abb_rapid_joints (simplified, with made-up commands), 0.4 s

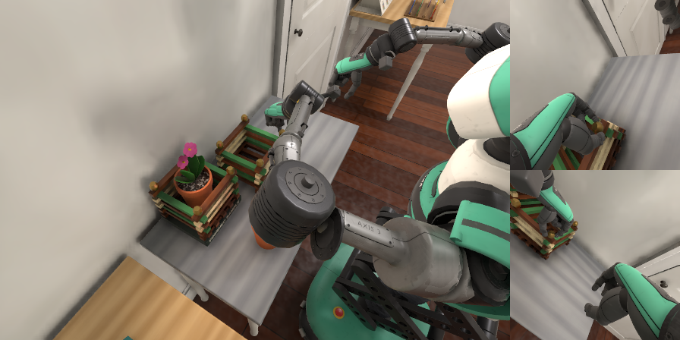R joints 128 78 -98 133 81 -72 44, 451 -213 1004, 0 0 -100, 97 23 0, 15, tips 15 26 124, 15 68 126, 6 43 74, -10 40 66, -22 39 60. L joints 126 29 -110 105 79 -56 56, 533 -10 943, -2 3 -100, -89 45 3, 11, tips 15 -28 124, 16 -63 125, 6 -45 63, -10 -43 56, -22 -42 51. Torso joints 187. Base. Camera 242 513 1514, 37 -49 -79, -80 -60 0
T_ROB_R: MoveAbsJ [128.1,78.2,-97.9,132.7,81.3,-72.2,44.1], v10, fine, tool0;
T_ROB_R: g_MoveTo 14.8;
T_ROB_R: Set_thumb [15.4,25.7,124.2];
T_ROB_R: Set_index [15.5,67.9,125.6];
T_ROB_R: Set_middle [6.4,43.1,74.3];
T_ROB_R: Set_ring [-10.1,40.0,66.0];
T_ROB_R: Set_little [-21.7,38.7,59.5];
T_ROB_L: MoveAbsJ [125.6,29.1,-109.6,105.2,78.9,-55.6,55.7], v10, fine, tool0;
T_ROB_L: g_MoveTo 10.9;
T_ROB_L: Set_thumb [14.9,-27.8,124.1];
T_ROB_L: Set_index [15.7,-62.5,125.4];
T_ROB_L: Set_middle [6.3,-44.8,63.1];
T_ROB_L: Set_ring [-9.9,-43.1,55.7];
T_ROB_L: Set_little [-22.0,-42.3,50.7];
Set_torso [187.0];
Set_base [0.0,0.0,0.0];

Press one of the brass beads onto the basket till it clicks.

T_ROB_R: MoveAbsJ [127.4,82.2,-97.3,131.4,82.5,-71.9,38.5], v80, fine, tool0;
T_ROB_R: g_MoveTo 14.6;
T_ROB_R: Set_thumb [15.7,26.0,124.2];
T_ROB_R: Set_index [15.4,67.6,125.6];
T_ROB_R: Set_middle [6.3,43.4,73.8];
T_ROB_R: Set_ring [-10.2,40.2,65.5];
T_ROB_R: Set_little [-21.4,38.7,59.6];
T_ROB_L: MoveAbsJ [126.9,29.4,-107.7,104.4,81.6,-57.6,53.6], v60, fine, tool0;
T_ROB_L: g_MoveTo 14.8;
T_ROB_L: Set_thumb [14.9,-25.8,124.2];
T_ROB_L: Set_index [14.7,-66.1,125.4];
T_ROB_L: Set_middle [6.3,-43.3,68.7];
T_ROB_L: Set_ring [-9.9,-41.1,59.7];
T_ROB_L: Set_little [-21.1,-40.2,55.3];
Set_base [0.0,0.1,0.0];
